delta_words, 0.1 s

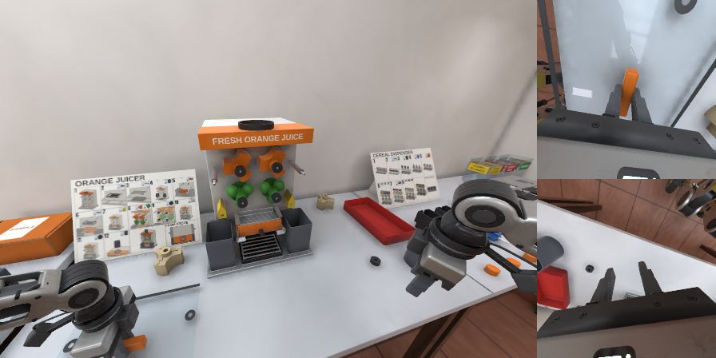R 310 349 250, -1 99 15, -69 10 -72, 42. L -318 503 203, 0 100 0, -24 0 97, 18. Base. Camera 541, 0 42 91, 100 0 0

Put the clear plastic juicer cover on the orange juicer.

R right 0 tipaway 0 L right 14 up 44 away 7 tipaway 5 tipleft 1 close 18 B500500500
